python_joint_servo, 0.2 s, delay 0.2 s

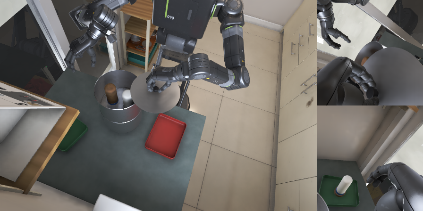R joints 62 44 -42 118 27 -115 76, 503 -290 364, 24 -4 -97, 73 -64 21, 66, tips 15 6 124, 24 87 126, 6 87 125, -10 40 66, -22 39 60. L joints 66 23 -41 93 87 -87 -49, 478 31 352, 26 -14 -95, 22 97 -9, 17, tips 14 -32 124, 21 -64 126, 4 -64 126, -12 -59 122, -28 -61 109. Torso joints 386. Base. Camera 925 129 1028, -48 -8 -87, -33 94 9
right.servo_j([1.085, 0.773, -0.727, 2.052, 0.463, -2.009, 1.328])
right.gripper.move(0.066)
right.move_thumb(0.015, 0.006, 0.124)
right.move_index(0.024, 0.087, 0.126)
right.move_middle(0.006, 0.087, 0.125)
right.move_ring(-0.010, 0.040, 0.066)
right.move_little(-0.022, 0.039, 0.060)
left.servo_j([1.157, 0.407, -0.715, 1.631, 1.519, -1.527, -0.851])
left.gripper.move(0.017)
left.move_thumb(0.014, -0.032, 0.124)
left.move_index(0.021, -0.064, 0.126)
left.move_middle(0.004, -0.064, 0.126)
left.move_ring(-0.012, -0.059, 0.122)
left.move_little(-0.028, -0.061, 0.109)
torso.move(0.386)
base.move(0.000, 0.000, 0.000)

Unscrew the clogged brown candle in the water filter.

right.servo_j([1.348, 0.795, -1.073, 2.066, 0.692, -2.011, 1.634])
right.move_index(0.023, 0.086, 0.126)
right.move_little(-0.021, 0.039, 0.060)
left.servo_j([1.014, 0.611, -0.628, 1.761, 1.559, -1.510, -0.883])
left.gripper.move(0.002)
left.move_thumb(0.015, -0.047, 0.120)
left.move_index(0.020, -0.055, 0.122)
left.move_middle(0.004, -0.059, 0.124)
